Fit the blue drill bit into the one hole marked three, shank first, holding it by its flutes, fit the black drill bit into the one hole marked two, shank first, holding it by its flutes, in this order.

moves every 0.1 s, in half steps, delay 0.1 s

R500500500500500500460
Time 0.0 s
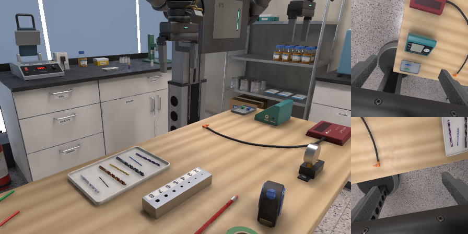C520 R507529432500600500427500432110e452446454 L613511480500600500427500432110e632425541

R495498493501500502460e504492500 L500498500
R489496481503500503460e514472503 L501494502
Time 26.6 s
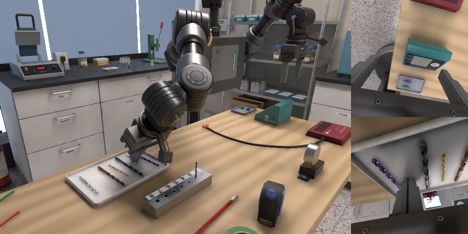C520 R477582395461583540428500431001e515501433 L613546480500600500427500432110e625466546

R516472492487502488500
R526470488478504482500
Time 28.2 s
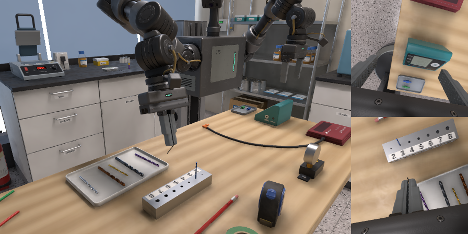C520 R503565382519593470420497440001e460483456 L613546480500600500427500432110e625466546

R537494480469504473500
R535496480469504475500
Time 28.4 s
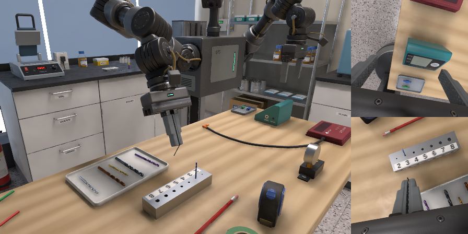C520 R506565380527588460419498442001e454487457 L613546480500600500427500432110e625466546

R535496480469504475500
R537498480467504476500
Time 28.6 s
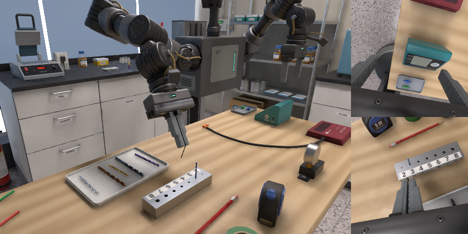C520 R509564378532582453418499443001e448493459 L613546480500600500427500432110e625466546

R537500480469504475500
R532504482473502478500
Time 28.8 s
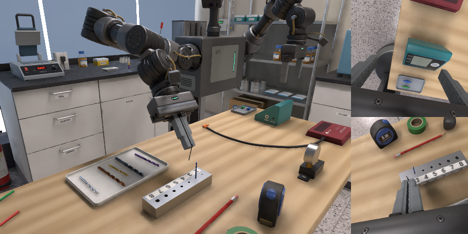C520 R513564376539571441417500444001e444500459 L613546480500600500427500432110e625466546

R528510483478502481500
R520518484482502487500
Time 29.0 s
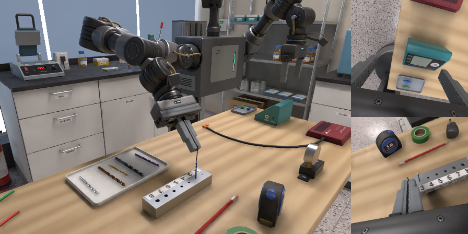C520 R516565374544562435417501445001e441506459 L613546480500600500427500432110e625466546

R512522487489502493500
R505518492
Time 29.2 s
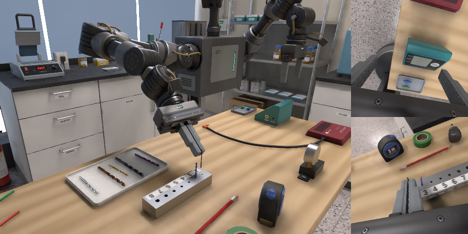C520 R518567372545557432416501445001e440510459 L613546480500600500427500432110e625466546

R501510497499500498500
R500504500
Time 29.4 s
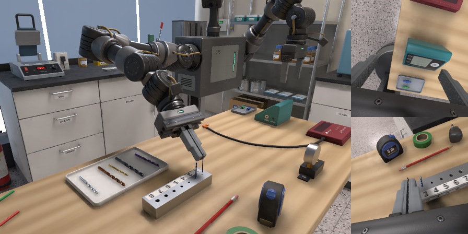C520 R519568371546556431416501446001e440512458 L613546480500600500427500432110e625466546

hold
hold
hold
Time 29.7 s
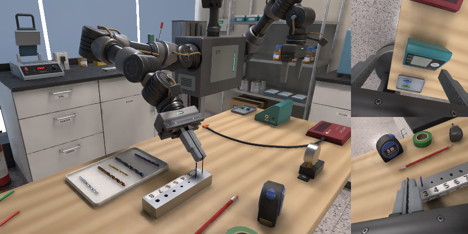C520 R519569371546556431416502445001e440513458 L613546480500600500427500432110e625466546

R501500502498498501500
R501500502497498503500
R500502500497498503500
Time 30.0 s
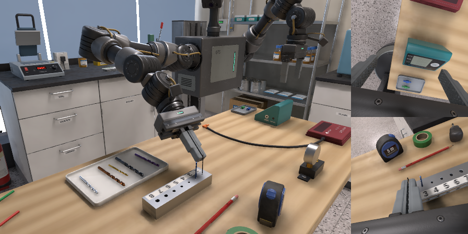C520 R519569371546556431416502445001e440513458 L613546480500600500427500432110e625466546

R500504500
R500506500
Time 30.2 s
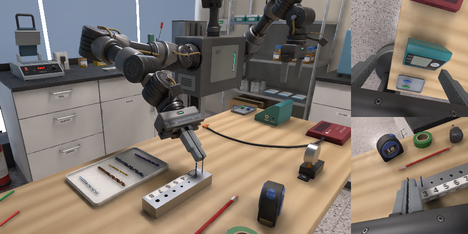C520 R519569371546556431417500445001e440513458 L613546480500600500427500432110e625466546

hold
R500502500
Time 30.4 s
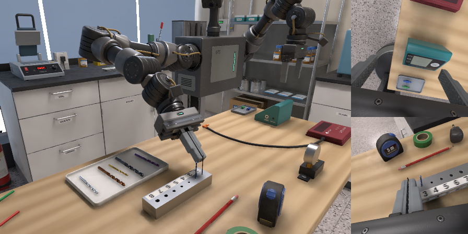C520 R519569371546556431417500444001e440513458 L613546480500600500427500432110e625466546

R500502500
hold
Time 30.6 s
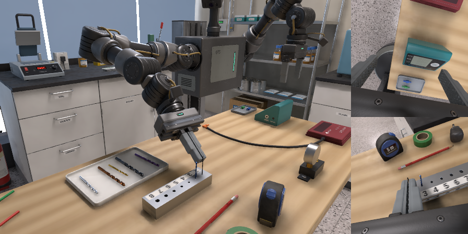C520 R519570371546556431417500444001e440513458 L613546480500600500427500432110e625466546

hold
R501500502
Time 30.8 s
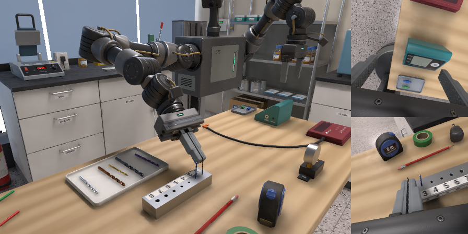C520 R519570371546556431417500444001e440513458 L613546480500600500427500432110e625466546

hold
hold
